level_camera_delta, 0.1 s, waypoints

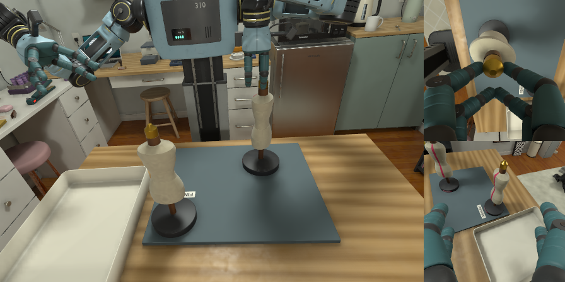R -352 165 552, 74 52 -43, -43 -13 -89, 112, tips 19 -66 131, 19 66 131, -19 66 131, -19 -66 131. L 92 234 595, 0 100 0, -11 0 -99, 20, tips 19 16 131, 19 -19 131, -19 -5 127, -19 7 127. Base. Camera 1322, -5 56 82, 100 9 0

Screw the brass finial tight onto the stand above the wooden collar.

R501500500500500500500 L504500510500562500485t500487495i500519493m500508496r500492496 B500500500
